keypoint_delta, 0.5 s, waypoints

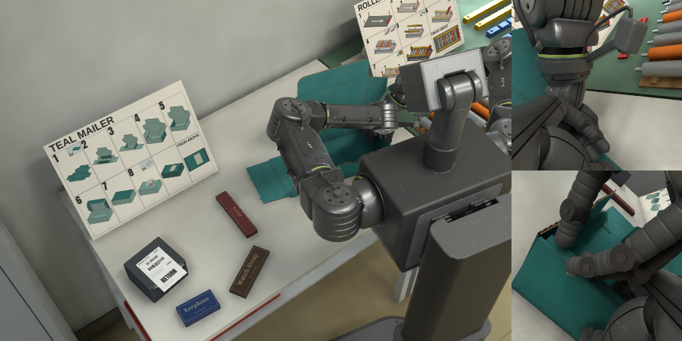R 303 1359 1268, 0 100 0, -94 0 -35, 3, tips 13 33 103, 17 48 104, 3 49 103, -11 49 102, -23 49 91. L 326 1299 1211, 16 99 -4, -3 -3 -100, 8, tips 12 -29 104, 18 -50 105, 4 -48 103, -11 -51 102, -24 -53 92. Base. Camera 1391, -4 76 65, 100 5 0

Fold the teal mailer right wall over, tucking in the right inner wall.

R500505500497499498505499501t503530483i499480490m501488493r501494497l500499500 L500514499499499504499499495t501495499i499503499m500498501r500500500l500500500 B500500500
